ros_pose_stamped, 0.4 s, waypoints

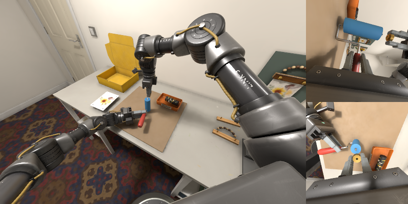R 642 -144 979, 0 0 -100, 89 -45 0, 23. L 577 -93 879, -6 -100 0, 0 0 100, 22. Base. Head -16 44. Camera 130 -23 1413, 69 -20 -69, -27 -96 0
right_pose: {position: {x: 0.6419, y: -0.1441, z: 0.9785}, orientation: {x: -0.851, y: -0.525, z: 0.000, w: 0.001}}
right_gripper: {position: 0.0232}
left_pose: {position: {x: 0.5771, y: -0.0929, z: 0.8787}, orientation: {x: 0.707, y: -0.020, z: -0.020, w: 0.706}}
left_gripper: {position: 0.0217}
base: {forward: 0.0000, left: 0.0000, turn_left: 0.000}
head: {pan: -0.277, tilt: 0.768}

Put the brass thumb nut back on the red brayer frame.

right_pose: {position: {x: 0.6433, y: -0.1395, z: 0.9812}, orientation: {x: -0.835, y: -0.550, z: 0.000, w: 0.001}}
right_gripper: {position: 0.0091}
left_pose: {position: {x: 0.5769, y: -0.0930, z: 0.8791}, orientation: {x: 0.707, y: -0.020, z: -0.020, w: 0.706}}
left_gripper: {position: 0.0000}
